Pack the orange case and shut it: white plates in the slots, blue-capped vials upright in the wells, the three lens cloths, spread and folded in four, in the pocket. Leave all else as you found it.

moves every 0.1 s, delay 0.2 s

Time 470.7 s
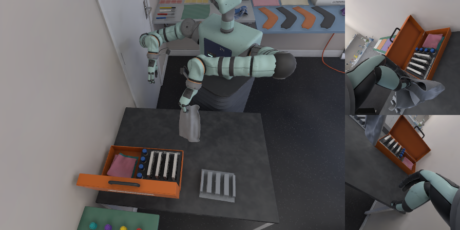C554 R457701457500600500470500405036t513515604i518564605m503564605e439692540 L501679381500600500550500587000t512470605i517460605m503463605e584624385

B491507522
B485512537
B481516551
B477518561
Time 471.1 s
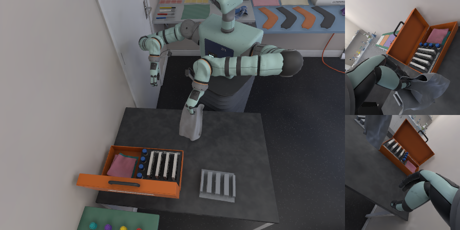C554 R463702450501600500477501403036t513515604i518564605m503564605e441692532 L511679378501600500544500590000t512470605i517460605m503463605e598624388

B473520567
B472521569
B474520568
B476518562
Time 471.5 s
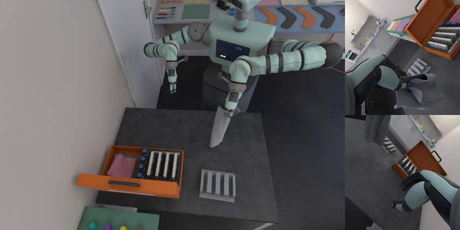C554 R488701436500600500494500400036t513515604i518564605m503564605e448692515 L548679373500600500528500596000t512470605i517460605m503463605e624624395

B479517554
B484513542
B489509528
B495504512
